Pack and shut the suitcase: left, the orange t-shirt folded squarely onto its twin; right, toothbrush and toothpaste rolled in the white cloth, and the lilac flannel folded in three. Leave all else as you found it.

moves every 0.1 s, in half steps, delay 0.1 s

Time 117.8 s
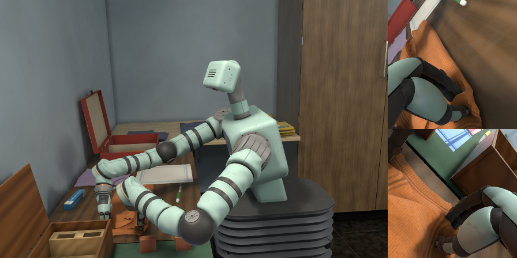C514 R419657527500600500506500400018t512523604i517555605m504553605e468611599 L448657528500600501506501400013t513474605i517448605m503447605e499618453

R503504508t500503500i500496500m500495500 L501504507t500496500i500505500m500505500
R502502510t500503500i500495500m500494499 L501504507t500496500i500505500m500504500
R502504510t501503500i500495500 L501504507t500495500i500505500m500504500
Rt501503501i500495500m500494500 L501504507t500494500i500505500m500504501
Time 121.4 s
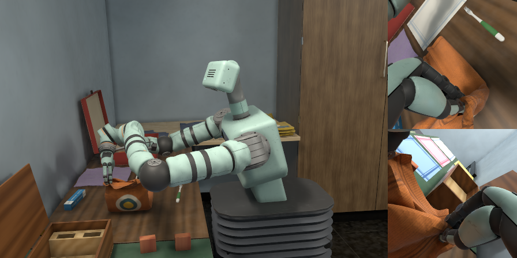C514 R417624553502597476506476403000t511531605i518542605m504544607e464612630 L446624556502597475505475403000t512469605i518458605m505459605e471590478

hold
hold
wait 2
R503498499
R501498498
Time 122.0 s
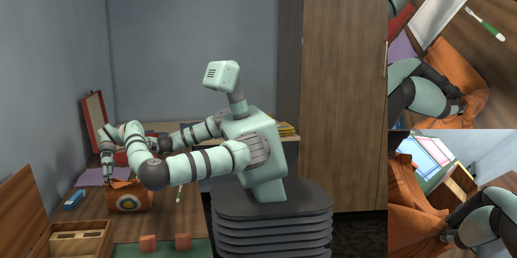C514 R417624553502597476506476403000t511531605i518542605m504544607e464612630 L446624556502597476505476403000t512469605i518458605m505459605e471590478

hold
hold
hold
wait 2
B500497500
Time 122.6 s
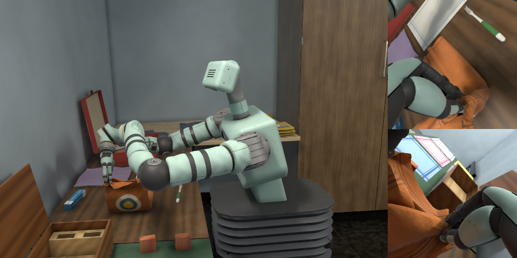C514 R417624553502597476506476403000t511531605i518542605m504544607e464612630 L446624556502597476505476403000t512469605i518458605m505459605e471590478

B500486500
B500470500
B500457500
B500450500
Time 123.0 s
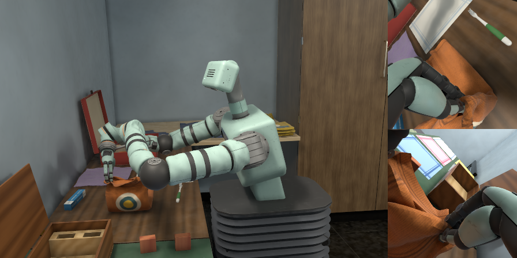C514 R416624564502597477506476403000t511531605i518542605m504544607e464612642 L446624567502597476505476403000t512469605i518458605m505459605e470590490

B500450500
B500457500
B500470500
B500486500
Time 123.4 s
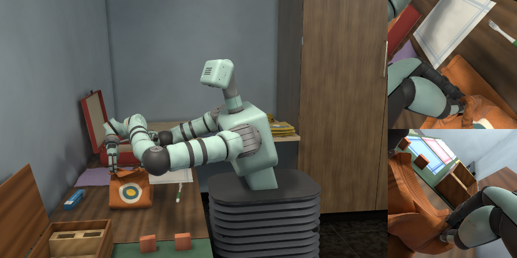C514 R415624585502597475506475403000t511531605i518542605m504544607e463612660 L444624588502597475505475403000t512469605i518458605m505459605e470590508

hold
hold
hold
hold
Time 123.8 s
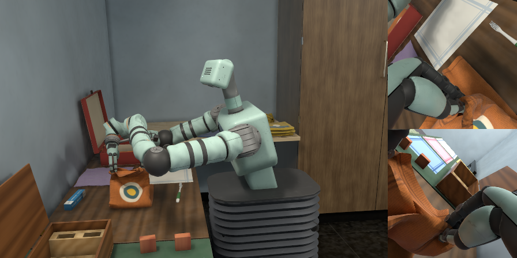C514 R416624583502597476506476403000t511531605i518542605m504544607e462612661 L445624586502597476506476403000t512469605i518458605m505459605e470590509

hold
hold
hold
hold
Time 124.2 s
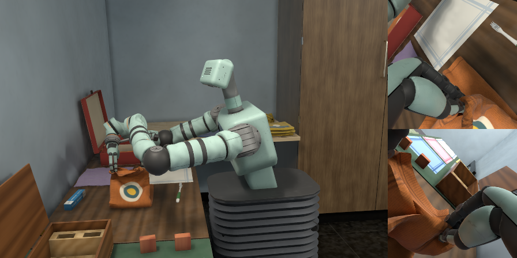C514 R415624584502597476506476403000t511531605i518542605m504544607e463612661 L444624587502597476505475403000t512469605i518458605m505459605e470590509

hold
hold
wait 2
R502500510497500501500 L502500510497500501500
R501504521496500500500 L501504521496500500500
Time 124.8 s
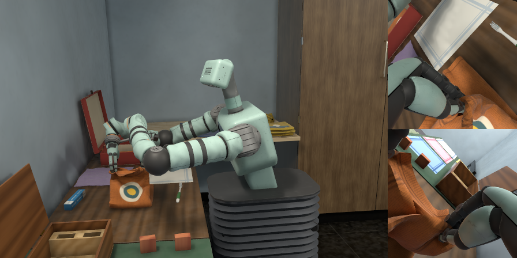C514 R415624585502597475506475403000t511531605i518542605m504544607e463613662 L444624588502597475506475403000t512469605i518458605m505459605e469590510

R501508530494500499500 L500508531494500499500
R503514535491500500500 L501512538491500500500
R502518541488500501500 L501516543490500502500
R500522545487500498500 L502520546490500502500
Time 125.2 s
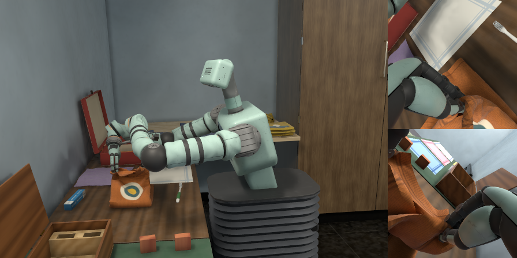C514 R415627591502595470506470405000t511531605i518542605m504544607e465616666 L444627594502595470505470405000t512469605i518458605m505459605e467589516

R499526547487500498500 L501526547488500501500
R499532547487500500500 L500530549487500500500
R500536545487500500500 L499536547487500500500
R499538542488500501500i497478488 L498538544488500501500
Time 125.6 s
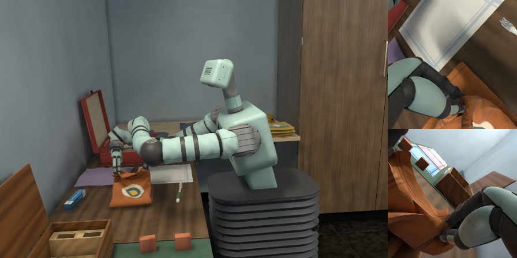C514 R415635602503591459506459409000t511532605i518542605m504544607e471625674 L444635606503591459505459409000t512469605i518458605m505459605e464590533

R500540531489500499500 L500540536489500499500
R500540522492500498500 L501540525491500500500
R501536516494500499500 L503540517493500501500
R502534510494500499500 L504536511495500502500
